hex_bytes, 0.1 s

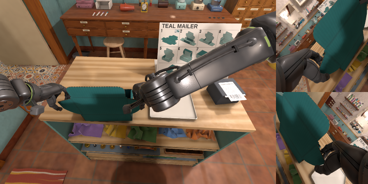R 6 392 278, -1 100 4, -31 -4 95, 30, tips 13 18 105, 20 61 105, 5 60 105, -8 34 56, -18 33 50. L -272 393 275, 1 100 3, -30 3 -95, 30, tips 13 -17 105, 20 -60 106, 5 -60 105, -8 -34 56, -18 -33 50. Base. Head 0 50. Camera 1380, 0 77 64, 100 0 0

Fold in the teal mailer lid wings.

800800800800800800BA08018168008007E18008007E2801800800800800800800800800800800800800BC78017D87FA80182580180081F801800800800800800800800800800800800
